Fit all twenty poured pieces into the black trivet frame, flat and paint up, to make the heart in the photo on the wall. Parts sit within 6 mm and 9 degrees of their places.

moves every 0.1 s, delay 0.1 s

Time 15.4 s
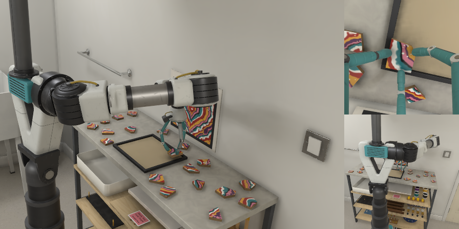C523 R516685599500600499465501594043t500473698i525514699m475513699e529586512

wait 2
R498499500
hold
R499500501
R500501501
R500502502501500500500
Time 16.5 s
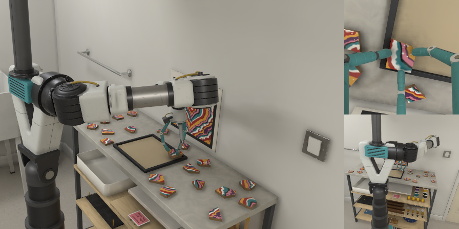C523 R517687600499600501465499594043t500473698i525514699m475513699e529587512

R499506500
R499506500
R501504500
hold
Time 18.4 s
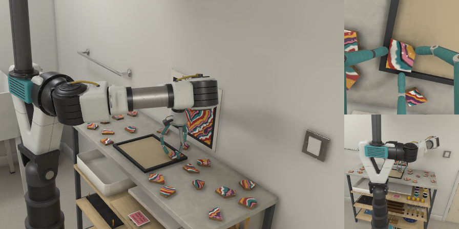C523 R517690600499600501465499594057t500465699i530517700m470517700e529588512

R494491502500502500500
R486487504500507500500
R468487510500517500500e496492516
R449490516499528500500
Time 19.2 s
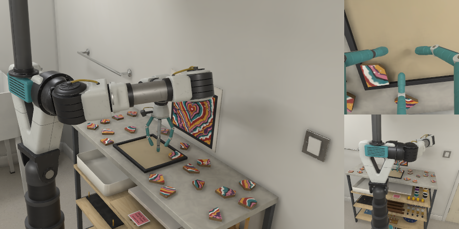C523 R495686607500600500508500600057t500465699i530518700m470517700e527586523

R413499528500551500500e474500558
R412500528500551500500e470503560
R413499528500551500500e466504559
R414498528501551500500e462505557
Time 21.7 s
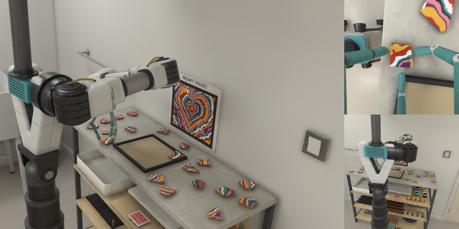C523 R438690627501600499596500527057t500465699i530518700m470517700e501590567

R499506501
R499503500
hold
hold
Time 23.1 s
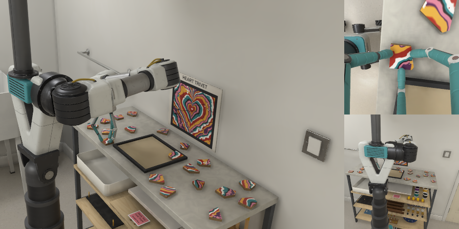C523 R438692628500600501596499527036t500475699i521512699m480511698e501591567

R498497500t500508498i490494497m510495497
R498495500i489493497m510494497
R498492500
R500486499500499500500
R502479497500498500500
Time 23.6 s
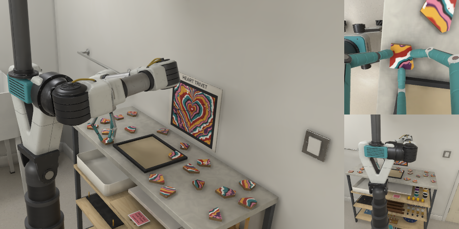C523 R438691628500600500596500527035t500475699i521513699m480511698e501591567

R510478489500491500500
R523482477500480499500e522486475
R538489462499467500500
R552494449499455500500
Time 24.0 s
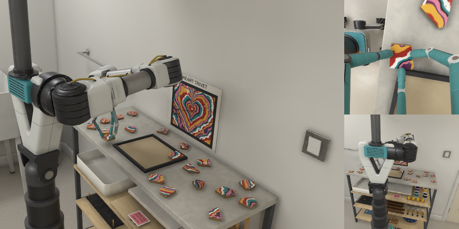C523 R440685625500600501594499534035t500475699i521513699m480511698e504587563

R560497439499448500500e548491430
R565499434499444500500e546492422
R566499433499442500500e542494415
R566499433499441500500e536497410
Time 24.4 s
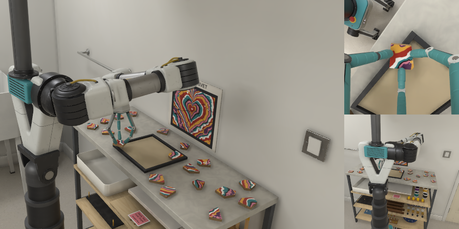C523 R458684608500600501565500576035t500475699i521513699m480511698e518584543

R563502435499443500500e529499409
R560504438499446499500e521502412
R549504449499455499500e514502424
R534503464499467499500e508502445
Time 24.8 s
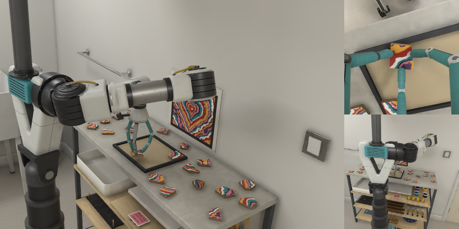C523 R479684587499600500508500600035t500475699i521513699m480511698e529584515

R519501479499480499500e503501469
hold
hold
hold
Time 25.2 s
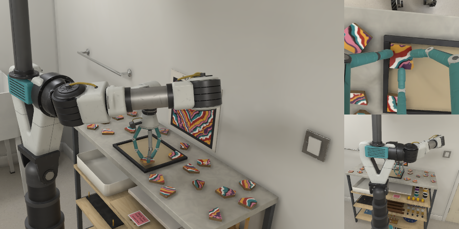C523 R488685577500600500479500598035t500475699i521513699m480511698e530584501

hold
hold
R500499500
R500499501
R501500501500500501500
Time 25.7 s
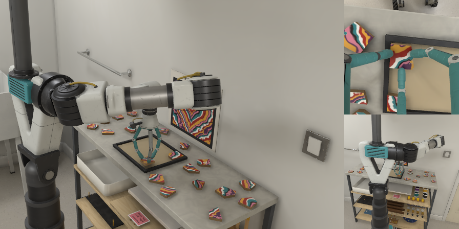C523 R488685577500600499478501598035t500475699i521513699m480511698e530584501

R501501501
R501502501
R500503501
R499504500
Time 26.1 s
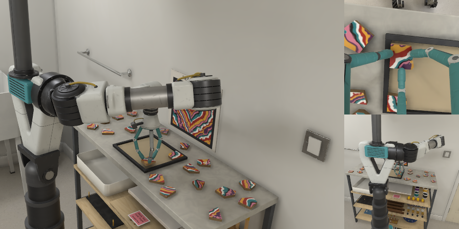C523 R489686577499600499478500598035t500475699i521513699m480511698e530584501

R499505500
R499506500
R499506500
R498506500
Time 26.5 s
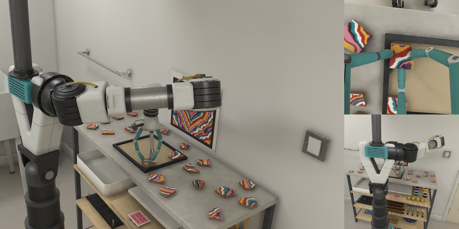C523 R489688577499600499478500598035t500475699i521513699m480511698e530585501

R498505499
R498504498
hold
hold
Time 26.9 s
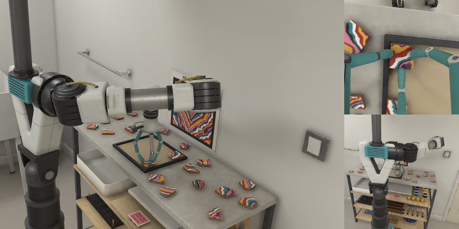C523 R489690577499600499478500598035t500475699i521513699m480511698e530587502

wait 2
Rt500507499i490494498m508495498
Rt500501500i497498499m501499500
Rt500494501i505503500m494504501
Rt500491501i508504500m491505501
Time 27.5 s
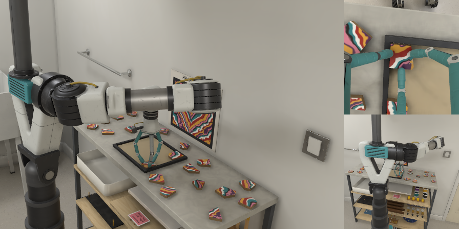C523 R489690577499600499478500598035t500475699i521513699m480511699e530587501

Ri509504501m491505501
Ri504502500
Ri501501500m499501500
hold
R499498500
R499496500
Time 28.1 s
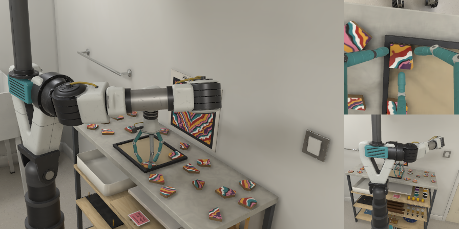C523 R489690577499600499478500598054t500466700i529517699m471517700e530587501

R501493500500501500500
R506489500500503500500
R520487500500509500500
R540488499500517499500
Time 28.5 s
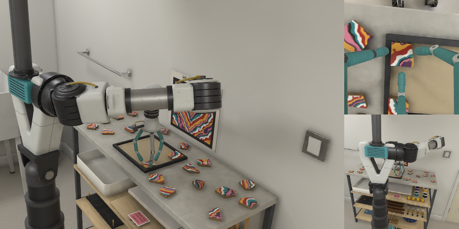C523 R490688577499600500480500598054t500466700i529517699m471517700e530586501

R560491499500525499500e499497473
R575495499500531499500e499498472
R581497498500534499500
R580498498500533499500
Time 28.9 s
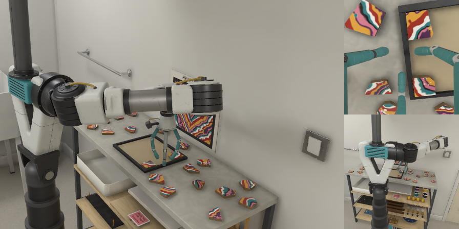C523 R509686577499600500506500600054t500466700i529517699m471517700e530585493

R567498498500528499500
R548498498500520499500
R528498499500512499500
hold
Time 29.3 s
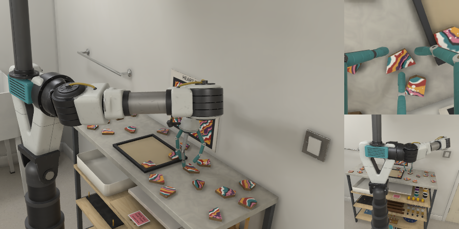C523 R530685576499600500535501594054t500466700i529517699m471517700e530586488

hold
R500499500
hold
hold
hold
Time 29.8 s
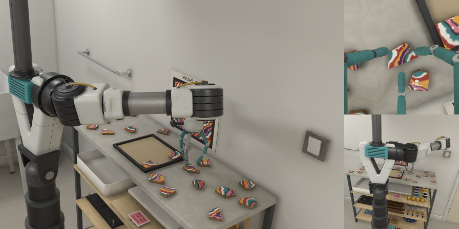C523 R532685576500600500538500593054t500466700i529517699m471517700e530586488

R498502501
R498505502
R498509502
R498511501
R498512501
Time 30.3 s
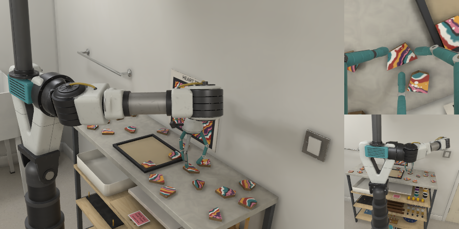C523 R532688576500600500538500593054t500466700i529517699m471517700e530587489

R499512500
R499509500
R499507500
R498503500
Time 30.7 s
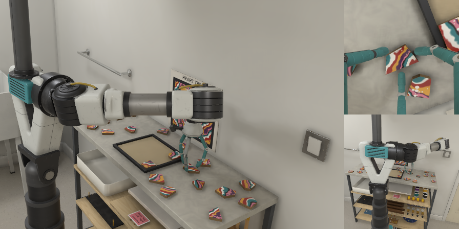C523 R532691576500600500538500593054t500466700i529517699m471517700e530589490

hold
hold
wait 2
Rt500504500i498499500m503498500
Rt500509500i493496500m507496500
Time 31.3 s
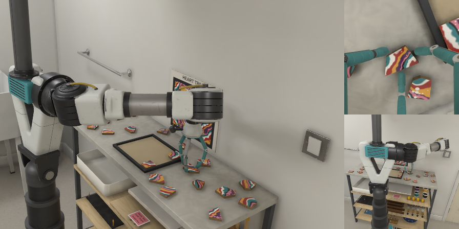C523 R532692577500600500538500593054t500467700i529517699m471517700e530589490

Rt500513500i490494500m511494500
Rt500513500i490494500m511494500
Rt500503499i499499500m502498499
Rt500505497i495497498m507494497
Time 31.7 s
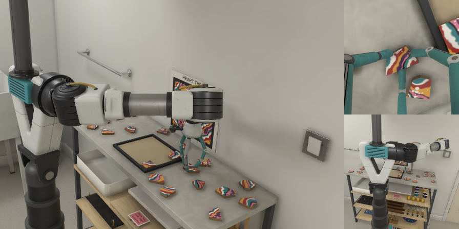C523 R532692577500600500538500593037t500477701i521513700m477515701e530589490

Rt500510497i489494497m512491496
R499500499t500511498i488493497m513492497
R499498499t500512498i487493497m514491496
R499498499t500512497m515491496
R499496500i487492496
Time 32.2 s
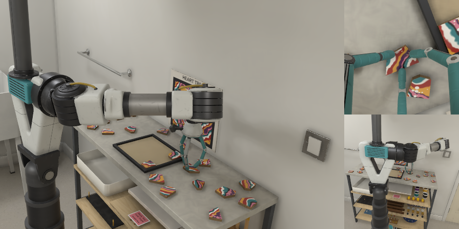C523 R532691577500600500538500593033t500479700i520512699m479513700e530589490

R498493500
R498489500500499500500e499493498
R497483500500498500500
R495478500500494500500
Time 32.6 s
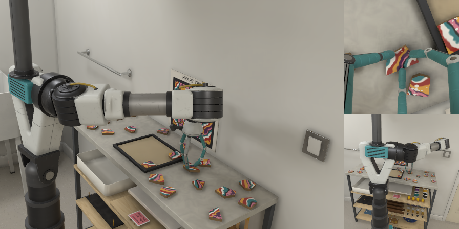C523 R532690576500600500537500593033t500479700i519512699m479514700e530588489

R488479502500481500500
R479484503500466500500
R470491505500449500500e500496504
R464496506500436500500e500496508
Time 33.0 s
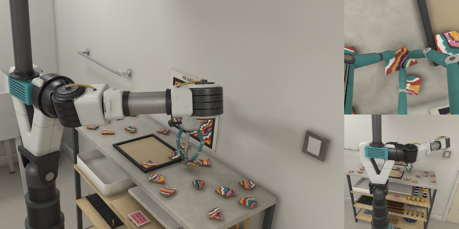C523 R527684577500600500508500600031t500480699i518510699m479514700e530585489

R459498506500429500500e500496511
R457499506500425500500e500498513
R457499507500424500500e500498514
R457499507500424500500
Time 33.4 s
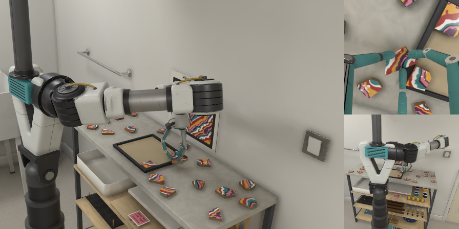C523 R516684579500600500443500582031t500480699i518510699m479514700e530584492

R456499507500424500500
R457498506500424500500e500498515
R456499506500424500500e499496519
R457499506500424500500
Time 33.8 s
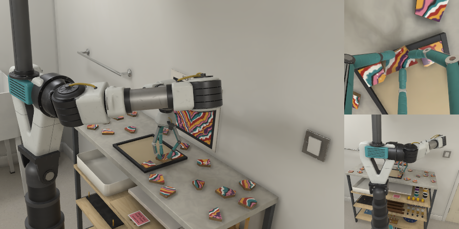C523 R503684581500600500401500514031t500480699i518510699m479514700e530583498

R456500507500424500500
R457500507500424500500e498499523
R459502506500428500500e497498524
R463503505500434500500e497499522
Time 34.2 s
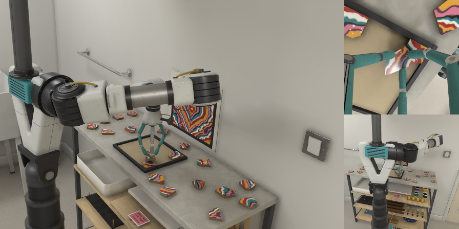C523 R490684584500600500423500436031t500480699i518510699m479514700e530582506

R472504504500450500500e498500516
R481503503501466501500
hold
R494500500
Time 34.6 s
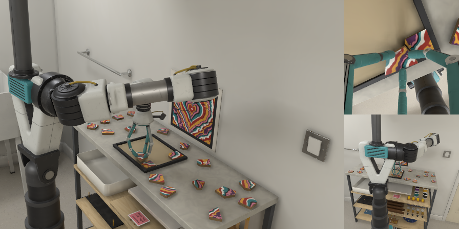C523 R482685585500600500467500406031t500480699i518510699m479514700e529582513

R497499500500497500500
R498499500
hold
hold
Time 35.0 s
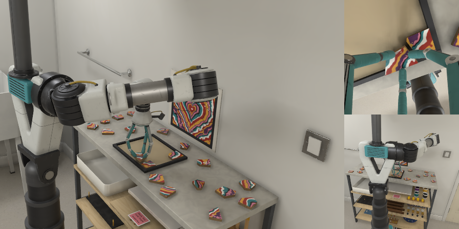C523 R481685585500600500471500404031t500480699i518510699m479514700e529582513

hold
R500499500500501500500
R501499500499501500500
R502500500499501501500
R502500500499501501500
R501501501
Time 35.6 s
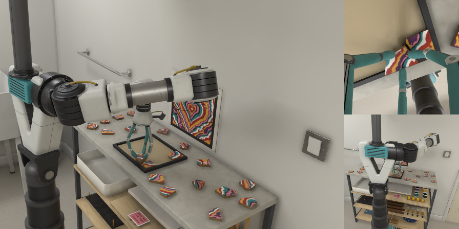C523 R482686585499600499470499405031t500480699i518510699m479514700e529582513

R500502500
R499504500
R499505500
R499505500
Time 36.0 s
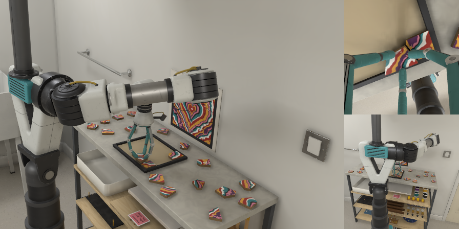C523 R482687585499600499470499405031t500480699i518510699m479514700e529583513

R498505500
R498504499
R498503498
R498502498
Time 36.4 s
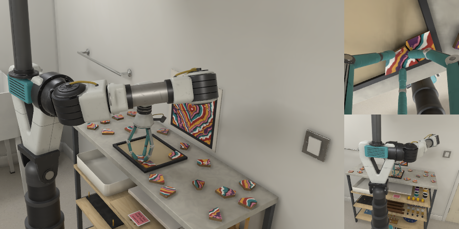C523 R482688585499600499470499405031t500480699i518510699m479514700e529584513

hold
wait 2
Rt500510497m514489495
Rt500505498i495497498m509492496
Rt500494500i505503500m499498499
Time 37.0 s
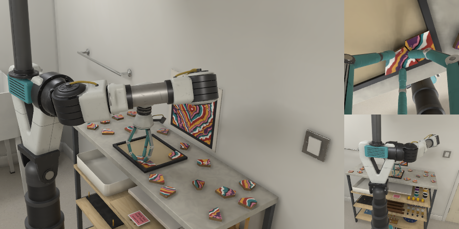C523 R482689585499600499470499405031t500480699i518510699m479514700e529584513

Rt500487500i512507500m492503499
Rt500486500i513508501m490504500
Rt500492500i508505501
hold
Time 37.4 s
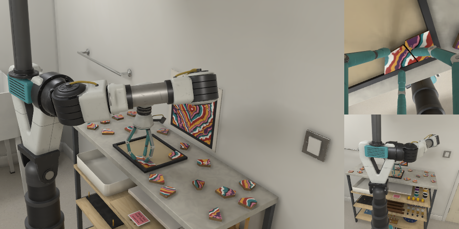C523 R482689585499600499470499405052t500467699i528516699m473516699e529584513

hold
R499498500
R499497500
R499494500
R497489501500504500500
R495484502500510500500
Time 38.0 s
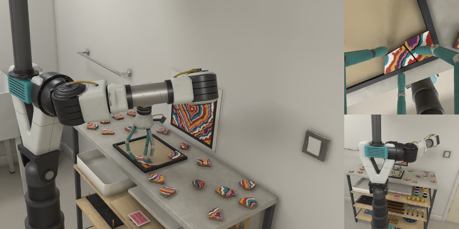C523 R482689585499600499470499405057t500465699i530518700m470517699e529584513

R491484505499524500500
R486487507499539499500e497492510
R482493510499554499500e497497515
R479496511499563499500e496498518
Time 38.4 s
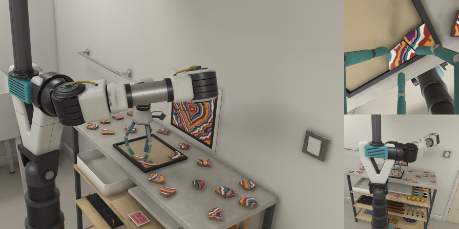C523 R480684586499600499451499413057t500465699i530518700m470517699e528582514

R478498512500567499500e496502519
R478499512500569499500e495501520
R478499512500570499500
R477499512500570500500
